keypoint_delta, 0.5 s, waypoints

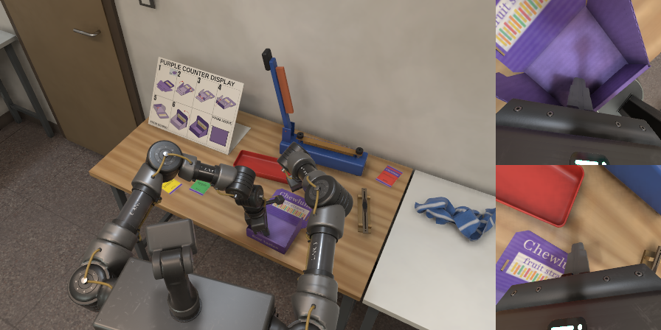R 182 1206 1033, 20 93 32, 92 -29 26, 0. L 28 1228 857, 26 97 1, 4 0 -100, 0. Base. Camera 1244, -2 72 69, 100 3 0

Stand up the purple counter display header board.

R494524490499500499499500499 L500506500499501498499501498 B500500500
